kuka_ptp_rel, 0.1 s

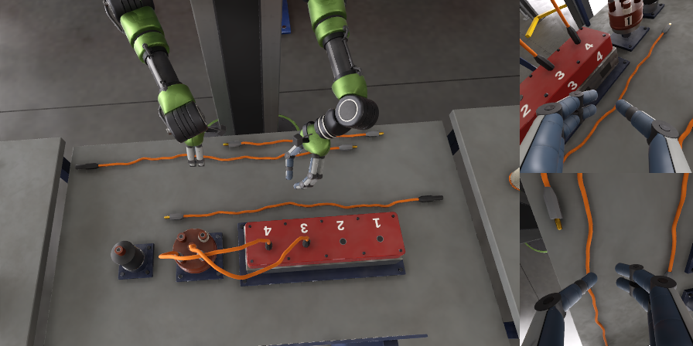R joints -22 -19 101 9 -113 25, 276 -140 70, 15 -7 -99, 99 0 15, 25, tips 0 -22 146, 12 21 146, -12 21 147. L joints 9 -20 102 42 -92 2, 393 121 123, 59 -43 -68, -77 -56 -32, 25, tips 0 22 145, 12 -21 146, -12 -21 146. Torso joints 809. Base. Camera 780 28 1040, -41 0 -91, 6 100 -3

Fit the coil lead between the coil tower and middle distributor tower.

R: PTP_REL {A1 -1.63, A2 0.10, A3 -0.14, A4 1.23, A5 0.00, A6 1.76}
R: GRIP(25.1)
L: PTP_REL {A1 2.61, A2 -0.07, A3 0.51, A4 -4.60, A5 -3.20, A6 -2.67}
L: GRIP(24.9)
